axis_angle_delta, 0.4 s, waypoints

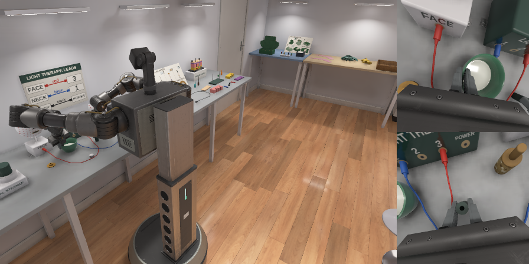R 600 58 48, 44 3 -90, 8 -100 0, 23. L 631 281 53, 43 -9 -90, 7 -99 14, 7. Base. Camera -859 759 909, 54 -68 -49, -78 -62 1

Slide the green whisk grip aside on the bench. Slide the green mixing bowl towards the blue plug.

right position: 0.0 0.0 0.0; gripper: 4.2
left position: 0.0 0.0 -0.2; rotation: 0.57 -0.41 0.72 0.7; gripper: 4.2
base: 0.0 0.0 0.0
